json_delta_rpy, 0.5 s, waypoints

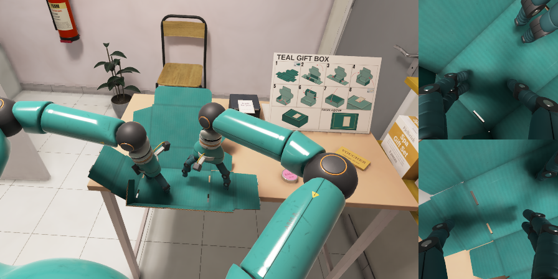R 527 -133 48, 0 4 -100, 21 98 4, 115, tips 0 -66 146, 12 66 148, -12 66 148. L 502 14 21, 23 -12 -97, -60 -80 -4, 64, tips 0 41 145, 12 -40 147, -12 -40 147. Base. Camera 6 -220 667, 74 12 -66, 19 -98 4

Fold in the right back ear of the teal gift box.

{"right": {"position": {"x": 3.3, "y": -28.2, "z": 10.7}, "rotation": {"roll": 2.2, "pitch": 0.7, "yaw": -19.7}, "grip": 0.83, "thumb": {"thumb_x": 0.0, "thumb_y": 5.0, "thumb_z": -0.7}, "index": {"index_x": 0.0, "index_y": -6.7, "index_z": -0.8}, "middle": {"middle_x": 0.0, "middle_y": -5.9, "middle_z": -0.8}}, "left": {"position": {"x": 0.1, "y": -0.3, "z": -17.9}, "rotation": {"roll": 0.3, "pitch": 0.5, "yaw": 0.3}, "grip": 0.55, "thumb": {"thumb_x": 0.0, "thumb_y": 7.0, "thumb_z": 1.0}, "index": {"index_x": 0.0, "index_y": 0.5, "index_z": 0.1}, "middle": {"middle_x": 0.0, "middle_y": 4.7, "middle_z": 1.5}}}
